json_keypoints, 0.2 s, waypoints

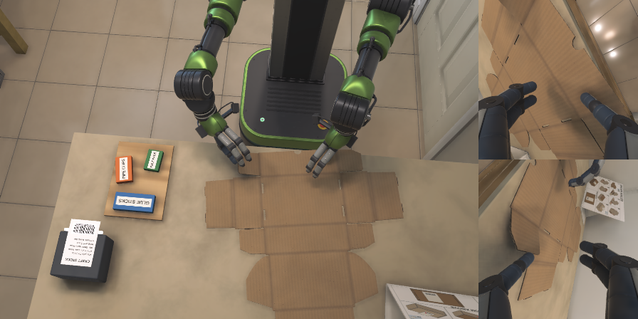R 620 -180 81, 62 64 -46, 31 35 89, 70, tips 0 -46 145, 12 41 146, -12 41 146. L 599 41 41, 42 -30 -86, -69 51 -52, 67, tips 0 43 145, 12 -41 146, -12 -41 146. Base. Camera 1063 -115 1193, -37 -5 -93, -10 99 -2
{"right": {"points": [545.7, -256.9, 136.3, 605.8, -195.9, 41.0, 633.2, -164.7, 120.4], "thumb": [0.0, -46.2, 145.3], "index": [11.5, 40.6, 146.4], "middle": [-11.5, 40.6, 146.4]}, "left": {"points": [548.5, 77.3, 143.7, 569.3, 63.2, 18.6, 628.8, 19.1, 63.4], "thumb": [0.0, 43.1, 145.4], "index": [11.5, -40.6, 146.3], "middle": [-11.5, -40.6, 146.3]}, "base": [0.0, 0.0, 0.000]}

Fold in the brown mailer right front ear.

{"right": {"points": [542.8, -236.6, 148.2, 603.2, -172.4, 56.5, 629.3, -144.8, 131.6], "thumb": [0.0, -40.8, 145.4], "index": [11.5, 41.6, 146.4], "middle": [-11.5, 41.6, 146.4]}, "left": {"points": [547.1, 78.0, 136.4, 566.7, 63.8, 10.1, 630.1, 17.3, 59.2], "thumb": [0.0, 49.5, 145.8], "index": [11.5, -40.5, 146.4], "middle": [-11.5, -40.5, 146.4]}, "base": [0.0, 0.1, 0.000]}
